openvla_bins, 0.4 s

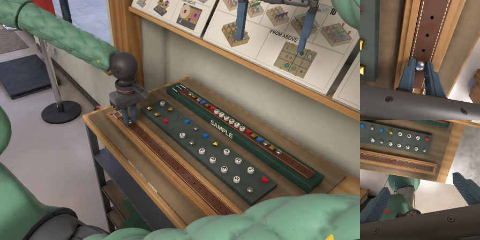R 176 -159 593, -1 80 59, 88 29 -37, 110. L -175 -1 1063, -1 80 60, -79 37 -50, 18. Camera 683, 1 -80 -59

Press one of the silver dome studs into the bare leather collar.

128 128 128 128 128 128 255 128 131 131 128 128 128 0
